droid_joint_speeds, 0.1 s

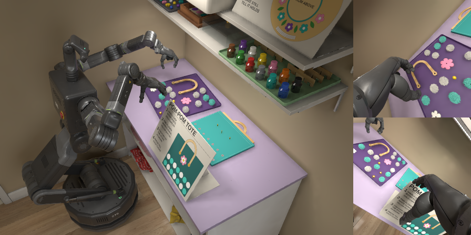R joints 40 113 16 122 114 -85 36, 321 -346 1130, 0 0 -100, 100 0 0, 96, tips 15 -12 123, 21 106 124, 4 106 125, -13 107 122, -28 104 102. L joints 97 8 -58 72 54 -90 35, 627 -12 1007, -1 0 -100, -95 31 1, 56, tips 15 -11 124, 24 -80 126, 6 -83 125, -10 -40 66, -21 -39 59. Torso joints 189. Base. Camera -195 -1390 2060, 39 62 -68, 83 -55 -3

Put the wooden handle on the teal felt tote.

[0.00, 0.00, 0.00, 0.00, 0.00, 0.00, 0.00, 0.00, 0.000, 0.000, 0.000, 0.000, 0.000, 0.000, 0.000, 0.000, 0.000, 0.000, 0.000, 0.000, 0.000, 0.000, 0.000, 0.02, -0.32, 0.06, -0.93, 0.21, 0.54, -1.07, 0.62, 0.000, -0.025, 0.000, 0.000, 0.000, 0.000, 0.000, 0.038, 0.000, 0.000, 0.000, 0.000, 0.000, 0.000, 0.000, 0.000, 0.000, 0.000, 0.00]
